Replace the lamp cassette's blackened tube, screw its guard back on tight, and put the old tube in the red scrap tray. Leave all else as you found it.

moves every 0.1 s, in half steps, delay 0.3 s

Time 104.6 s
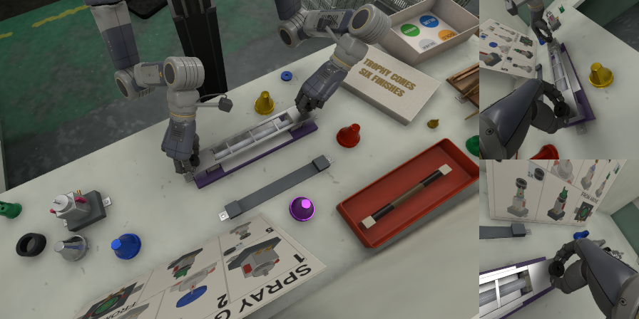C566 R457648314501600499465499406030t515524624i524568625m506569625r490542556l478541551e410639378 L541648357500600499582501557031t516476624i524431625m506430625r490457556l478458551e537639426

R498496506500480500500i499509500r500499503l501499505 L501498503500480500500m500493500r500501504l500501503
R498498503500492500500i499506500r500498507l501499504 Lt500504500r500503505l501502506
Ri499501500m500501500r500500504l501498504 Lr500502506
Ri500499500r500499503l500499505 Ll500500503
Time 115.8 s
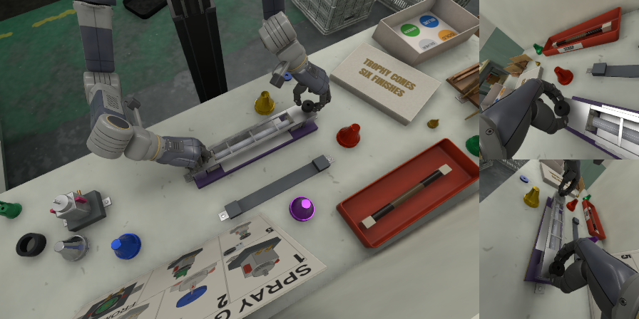C566 R456649315499600500599501513027t516526624i523568624m507569624r490541563l479539557e394630365 L540649357500600499405500530032t515474624i524428625m506427625r490460565l479461559e521644429

R501498503500598500500r500501497l500501498 L502498504499594502500l500500498
R501498503500598500500 L502500504498598499500r500500497l500499498
R499498504500598500500m500485495r500501497l500500498 L501500503498598499500t500478492r500500497l501499498
R499498504499596502500 L501498503497598501500
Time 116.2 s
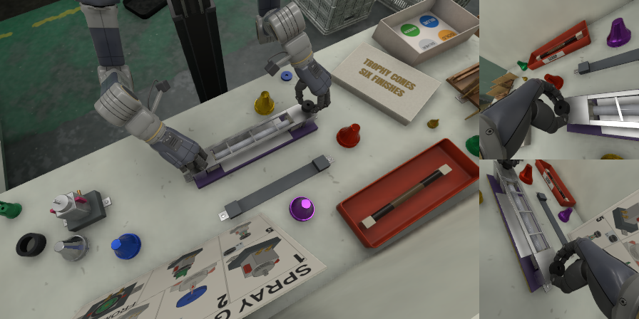C566 R457649315500600500584500446027t515527623i524568625m506570625r490540560l479540554e396638379 L540649357499600501425499567028t517472623i523429625m506429624r490460562l479461556e517645435

R499498504501592503500 L501498503497598501500i499514496r500499497l500499498
R499498504502588501500i498487496m499484494r500501499l500501499 L501498503497596501500
R498498503500578500500 L499498502498592499500
R497498505499570502500e523484455 L499498502498588499500t499478492m500509497r499499499l500499499
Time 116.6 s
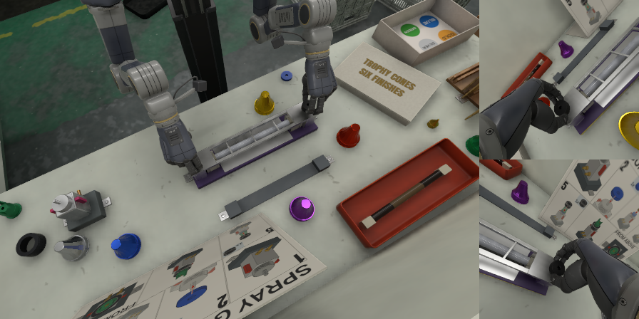C566 R457649315500600500520500402027t515528623i524568625m507571625r490541557l479540552e404641385 L541649357500600500498500600028t516472623i523429625m506429624r490460558l479459553e515645437

R497498505501560503500t504526491r500501499 L498498503500578500500
R497498505502550501500 L496498502500570500500e563482473
R495498507502532501500 L495498504500560500500t497479492r500498499l500500499
L495498504499550502500
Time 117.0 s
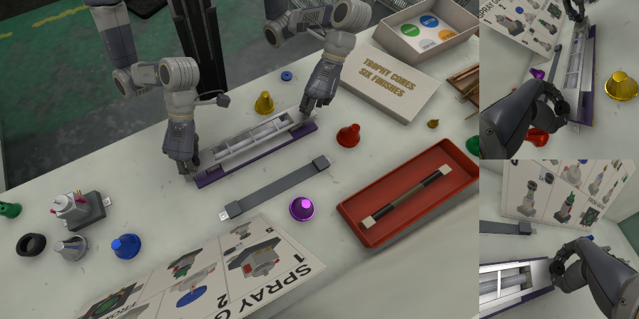C566 R457649315500600499473499404027t514528623i524568625m506571625r490542556l478541551e408640380 L541649357500600500553500585028t518472623i523428625m506430624r490459557l478458552e525643431

Rt506525492i498488497 L495496504499530502500t494479492
L494496505500512500500
hold
Rt507524492 Lt492479493
